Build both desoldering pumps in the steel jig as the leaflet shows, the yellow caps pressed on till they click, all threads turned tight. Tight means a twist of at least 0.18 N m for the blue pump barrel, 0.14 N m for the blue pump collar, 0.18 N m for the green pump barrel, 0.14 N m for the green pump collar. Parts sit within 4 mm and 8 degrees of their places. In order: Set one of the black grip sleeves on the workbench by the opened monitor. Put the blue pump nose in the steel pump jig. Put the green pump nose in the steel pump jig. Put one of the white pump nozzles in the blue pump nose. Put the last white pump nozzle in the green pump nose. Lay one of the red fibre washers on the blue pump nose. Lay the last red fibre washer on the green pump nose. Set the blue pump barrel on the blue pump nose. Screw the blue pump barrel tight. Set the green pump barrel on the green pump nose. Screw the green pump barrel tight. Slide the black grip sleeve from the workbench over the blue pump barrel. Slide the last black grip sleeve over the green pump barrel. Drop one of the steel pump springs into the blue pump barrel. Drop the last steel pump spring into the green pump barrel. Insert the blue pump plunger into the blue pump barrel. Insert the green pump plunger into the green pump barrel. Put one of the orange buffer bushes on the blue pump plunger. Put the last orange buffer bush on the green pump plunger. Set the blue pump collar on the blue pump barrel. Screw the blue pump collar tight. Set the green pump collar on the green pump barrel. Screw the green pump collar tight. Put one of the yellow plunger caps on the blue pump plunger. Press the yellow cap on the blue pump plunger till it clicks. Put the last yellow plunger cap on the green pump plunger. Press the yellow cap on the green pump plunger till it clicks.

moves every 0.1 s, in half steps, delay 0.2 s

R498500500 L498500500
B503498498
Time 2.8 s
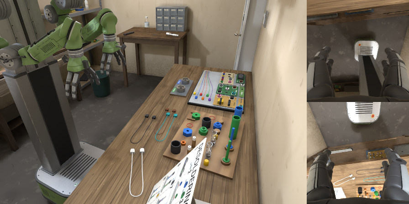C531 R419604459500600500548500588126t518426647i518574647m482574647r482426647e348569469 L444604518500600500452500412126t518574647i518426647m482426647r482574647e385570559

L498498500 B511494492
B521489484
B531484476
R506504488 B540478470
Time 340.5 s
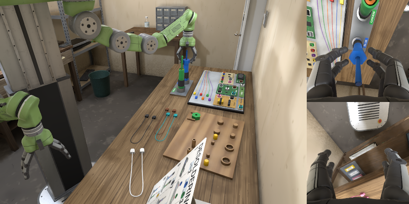C531 R396646388500600500578500562126t518426647i518574647m482574647r482426647e333605427 L550614566500600500402500519039t518527646i518472647m482472647r482528647e489575525

Lt500496499i500507498m500507498r500492498
Lt500499500i500502500m500502500r500498500
Lt500498499i500503499m500503499r500496499
Lt500492498i500511497m500511497r500488496
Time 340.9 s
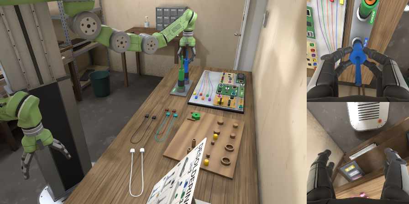C531 R396646388500600500578500562126t518426647i518574647m482574647r482426647e333605427 L550614566500600500402500519022t518519646i518481646m482481646r482519646e489575525

Lt500486495i500520492m500520492r500479492
Lt500485494i500523491m500522491r500477490
L497498499500516500500i500522491
L497500499500546500500r500479491
L496500497500574500500
L495500498500594500500
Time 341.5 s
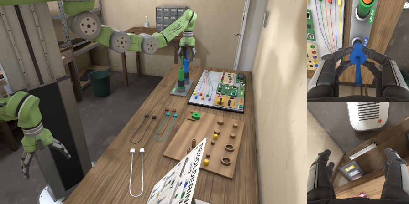C531 R396646388500600500578500562126t518426647i518574647m482574647r482426647e333605427 L550614566500600500406500534020t519518646i518482646m482482646r482518646e489574525

L497500499500604500500
L497500499500606500500
L497500499500606500500
L497500499500606500500
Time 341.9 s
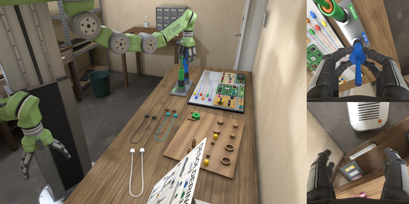C531 R396646388500600500578500562126t518426647i518574647m482574647r482426647e333605427 L550614566500600500453500589020t519518646i518482646m482482646r482518646e488573525

L497500499500606500500
L497500499500606500500
L497500499500606500500
L497500499500606500500
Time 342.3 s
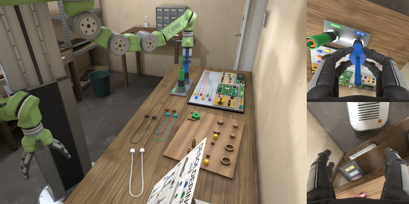C531 R396646388500600500578500562126t518426647i518574647m482574647r482426647e333605427 L550614566500600500530500595020t519518646i518482646m482482646r482518646e488571524

L497500499500606500500
L497500499502606499500
L497500499502606499500
L497500499500606500500
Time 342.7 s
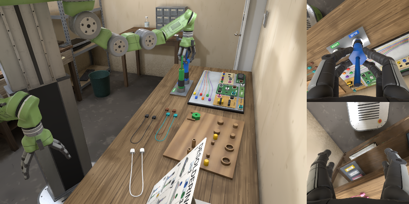C531 R396646388500600500578500562126t518426647i518574647m482574647r482426647e333605427 L550614566500600500593500536020t519518646i518482646m482482646r482518646e487568524

L497500499500606500500
L497500499500606500500
L497500499500606500500
L497500499500606500500
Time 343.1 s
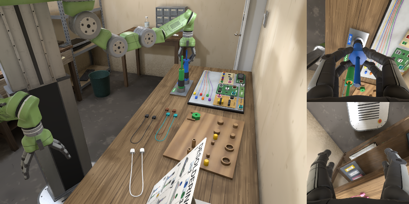C531 R396646388500600500578500562126t518426647i518574647m482574647r482426647e333605427 L550614566500600500595500469020t519518646i518482646m482482646r482518646e487565524

L497500499500600500500
L497500499500588500500
L497500499500562500500
L497500499500528500500
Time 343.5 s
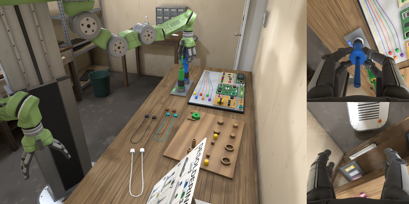C531 R396646388500600500578500562126t518426647i518574647m482574647r482426647e333605427 L550614566500600500550500413020t519518646i518482646m482482646r482518646e486561523

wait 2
Lt499490496i500516494m500516494r500484494
Lt500496499i500506498m500505498r500494498
Lt500501500i500499500m500499500r500501500
Lt500501500i500499500m500499500r500501500
L497500499t500502500i500499500m500499500r500501500
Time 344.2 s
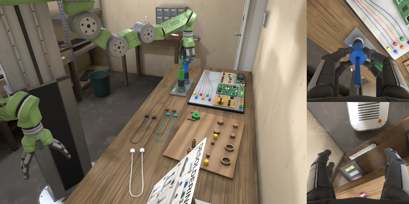C531 R396646388500600500578500562126t518426647i518574647m482574647r482426647e333605427 L550614566500600500538500407023t519519646i518480646m482480646r482520646e486560523

Lt500502500i500498500m500498500r500502500
Lt500506500i500494500m500494500r500507500
Lt500513500i500487500m500488500r500514500
Lt500513500i500487500m500487500r500514500
Lr500509500
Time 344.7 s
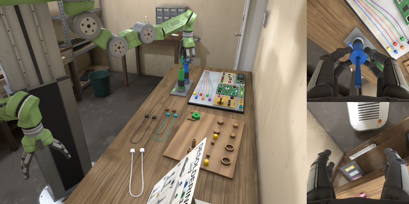C531 R396646389500600500578500562126t518426647i518574647m482574647r482426647e333605427 L550615566500600500538500408036t519526646i518474646m482475646r482526646e486560523

hold
hold
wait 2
L497496499500468500500t500496500i500505500m500504500r500495500
L497494499500432500500
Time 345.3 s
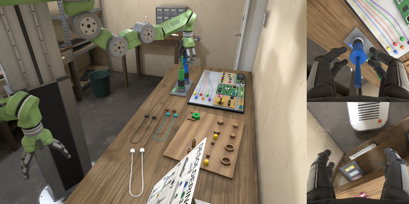C531 R396646388500600500578500562126t518426647i518574647m482574647r482426647e333605427 L550615566500600500539500408054t519535646i518465646m482465646r482535646e486560523

L497496499502408499500t500496500r500495500
L497498499502394499500t500500501i500501500m500500501r500499500
L497500499500388500500t500496500i500507499m500507499r500493499
L497498499500388500500t500499500i500502500m500501500r500499500
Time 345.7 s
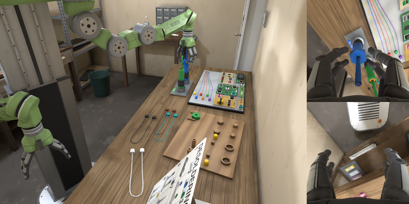C531 R396646388500600500578500562126t518426647i518574647m482574647r482426647e333605427 L550614566500600500580500440045t519531646i518469646m482469646r482530646e486564523

L497498499500388500500t500496499i500506499m500506499r500494499
L499498498500386500500t500499501i500498501m500499501r500502501
L497498499500386500500t500500501i500498501
L497498499500388500500
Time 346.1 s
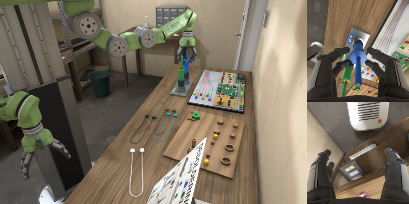C531 R396646388500600500578500562126t518426647i518574647m482574647r482426647e333605427 L550614566500600500598500519039t519528646i518474646m482473646r482526646e487568524

L497498499500388500500r500501500
L497496499500386500500
L499498498500386500500
L497498499500388500500
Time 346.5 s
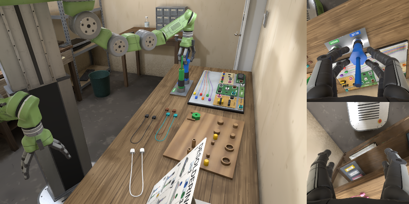C531 R396646388500600500578500562126t518426647i518574647m482574647r482426647e333605427 L550614566500600500550500586041t519529647i518471647m482471647r482529647e488571524

L497498499500388500500
L497498499500386500500
L497498499500386500500
L497498499500388500500
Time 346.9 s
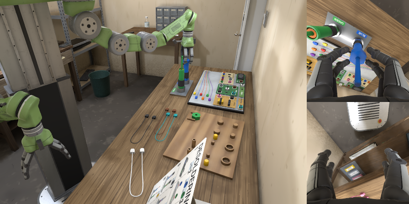C531 R396646388500600500578500562126t518426647i518574647m482574647r482426647e333605427 L550614566500600500469500595041t519529647i518471647m482471647r482528647e488573525

L497498499500388500500
L497498499500388500500
L497498499500386500500
L496498497500386500500
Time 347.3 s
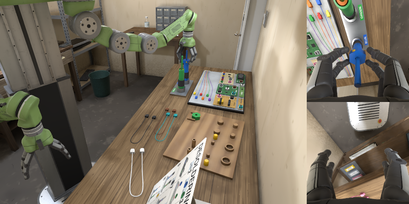C531 R396646388500600500578500562126t518426647i518574647m482574647r482426647e333605427 L550614566500600500408500540041t519529647i518471647m482471647r482528647e489574525

L497496499500388500500
L497498499500390500500
L497498499502400499500
L496498497502418499500
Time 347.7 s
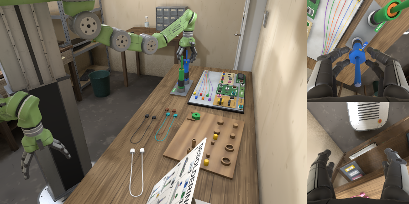C531 R396646388500600500578500562126t518426647i518574647m482574647r482426647e333605427 L550614566500600500414499449041t519529647i518471647m482471647r482528647e489575525

L496496497500454500500
L497498499500484500500
hold
hold
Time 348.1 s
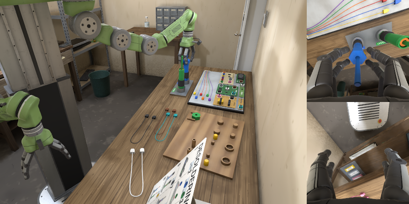C531 R396646388500600500578500562126t518426647i518574647m482574647r482426647e333605427 L550614566500600500439500421041t519529647i518471647m482471647r482528647e489576525

Lt499496500i500503500m500503500r500497500
Lt499490500i500509500m500509500r500491500
Lt500496500i500503500m500503500r500497500
Lt500494498i500509498m500509498r500491498
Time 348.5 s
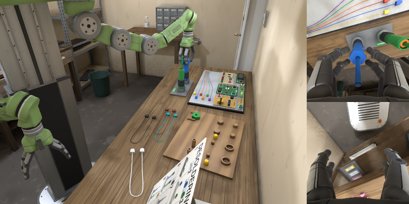C531 R396646388500600500578500562126t518426647i518574647m482574647r482426647e333605427 L550614566500600500439500420034t518525647i518474647m482474647r482526647e489576525

Lt500497500i500503500m500503500r500498500
Lt500495500i500505500m500505500r500495500
Lt500501501i500499501m500503501r500497501
Lt500496498i500507498m500507498r500494498
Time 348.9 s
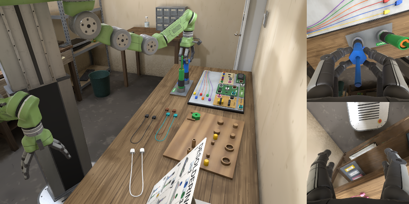C531 R396646388500600500578500562126t518426647i518574647m482574647r482426647e333605427 L550614566500600500439500421024t518520647i518479647m482480647r482520647e489576525

Lt500491496i500514494m500513495r500488495
Lt500488495i500517493m500515494r500486494
L497498499500506500500t500490496i500515494
L496498497499532498500i500514495m500513495
L496498497499564498500
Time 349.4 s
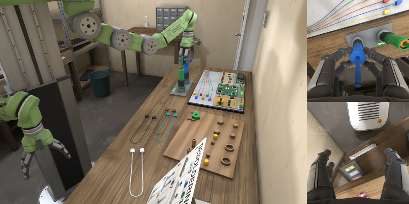C531 R396646389500600500578500562126t518426647i518574647m482574647r482426647e333605427 L550614566500600500438500422021t519519646i518481646m482482646r482518646e489576525

L497500499500590500500
L497500499500604500500t500490496i500516494m500514494r500486494
L496498497500610500500t500488495i500518493m500516493r500484493
L497498499500614500500t500487495i500520492m500518493r500482493
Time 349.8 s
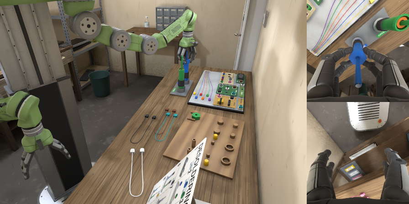C531 R396646388500600500578500562126t518426647i518574647m482574647r482426647e333605427 L550614566500600500404500471021t519518646i518481646m482482646r482518646e489575525

L497500499500614500500t500486494i500521491m500519492r500481492
L497498499500612500500
L496498497500612500500
L496498497500614500500
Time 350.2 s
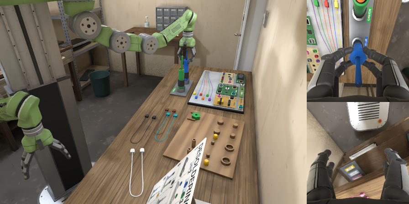C531 R396646388500600500578500562126t518426647i518574647m482574647r482426647e333605427 L550615566500600500415500552020t519518645i518481645m482483645r482518645e489574525

L497498499500612500500
L497498499500612500500
L497498499500612500500
L497498499502614499500
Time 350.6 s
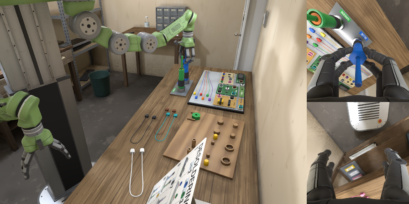C531 R396646388500600500578500562126t518426647i518574647m482574647r482426647e333605427 L550615566500600500482500598020t519518645i518481645m482483645r482518645e488572525

L497498499502614499500
L497498499500612500500
L497498499500612500500
L497498499500612500500
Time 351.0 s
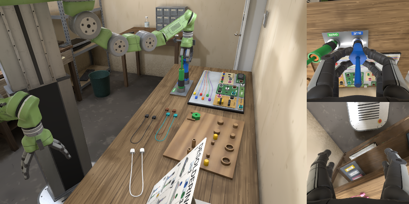C531 R396646388500600500578500562126t518426647i518574647m482574647r482426647e333605427 L550615566500600500561500579020t519518645i518481645m482483645r482518645e488570524

L497498499500612500500
L497498499500614500500
L497498499500614500500
L497498499502612499500
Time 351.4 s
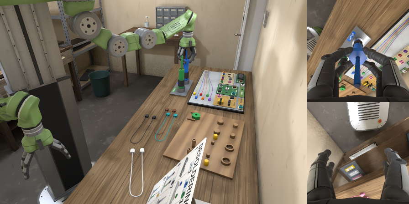C531 R396646388500600500578500562126t518426647i518574647m482574647r482426647e333605427 L550615566500600500600500507020t519518645i518481645m482483645r482518645e487566524

L497498499502612499500
L497498499500610500500
L497498499500598500500
L497498499500582500500
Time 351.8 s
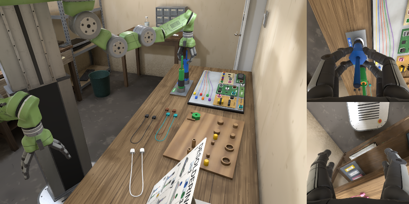C531 R396646388500600500578500562126t518426647i518574647m482574647r482426647e333605427 L550615566500600500573500431020t519518645i518481645m482483645r482518645e486563523

L497498499500548500500
hold
Lt499491497i501515495m501512496r501488496
Li501515494m501512496r501488496
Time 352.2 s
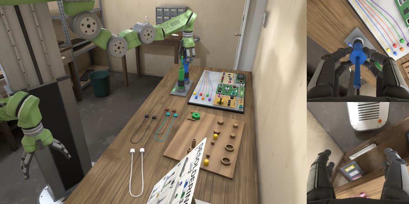C531 R396646388500600500578500562126t518426647i518574647m482574647r482426647e333605427 L550615566500600500541500409021t519518646i518481646m482483645r482518645e486560523

Lt499493498i501511496m501509497r501491497
Lt500497499i500504499m500503499r500497499
Lt501500500i500499500m500500499r500500499
Lt501501500i500499500m500499500r500501500
Lt500501500i500499500m500499500r500501500
Lt500502500i500498500m500498500r500502500
Lt499506500i500494500m500493500r500506500
Lt499513500i500488500m500487500r500514500
Lt499513500i500488500m500487501r500514501
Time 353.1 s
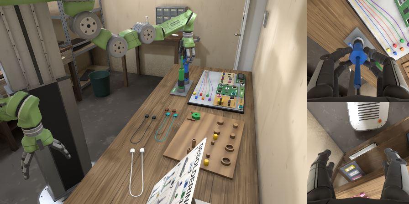C531 R396646388500600500578500562126t518426647i518574647m482574647r482426647e333605427 L550615566500600500542500409029t519522646i518477646m482479646r482522646e486560523

Lr500510501
hold
Lm500498500
hold
